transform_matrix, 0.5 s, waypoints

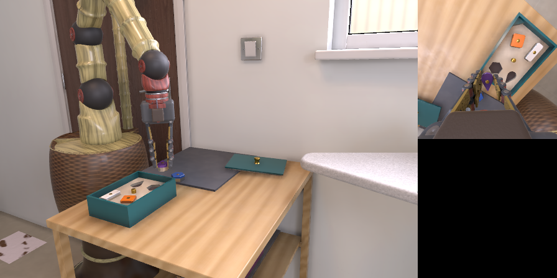R 474 -111 123, 0 0 -100, -73 -68 0, 30. Camera 1128 -768 436, -57 78 -27, 81 58 -3
matrix: 0.679 -0.734 0.004 0.474 -0.734 -0.679 0.003 -0.111 0.001 -0.005 -1.000 0.123; gripper: 0.030

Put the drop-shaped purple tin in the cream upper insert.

matrix: 0.202 -0.979 -0.001 0.409 -0.979 -0.202 -0.004 -0.147 0.004 0.002 -1.000 0.115; gripper: 0.023
